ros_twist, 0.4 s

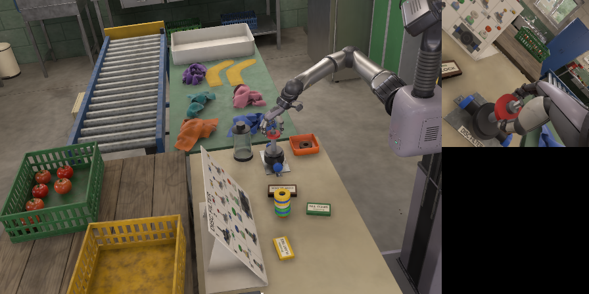R 493 -275 146, 0 13 -99, 100 1 0, 49, tips 13 9 105, 20 70 106, 5 70 105, -8 36 47. Base. Camera 750 1170 1093, -2 -83 -56, -99 10 -10

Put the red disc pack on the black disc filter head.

twist: {linear: {x: 0.000, y: -0.003, z: -0.076}, angular: {x: 0.44, y: -0.01, z: -0.01}}
gripper: {position: 0.034}
thumb: {thumb_x: -0.001, thumb_y: 0.003, thumb_z: -0.002}
index: {index_x: 0.001, index_y: -0.005, index_z: 0.000}
middle: {middle_x: 0.000, middle_y: 0.000, middle_z: 0.000}
ring: {ring_x: 0.000, ring_y: 0.000, ring_z: 0.000}
cmd_vel: {linear: {x: 0.000, y: 0.000}, angular: {z: 0.000}}
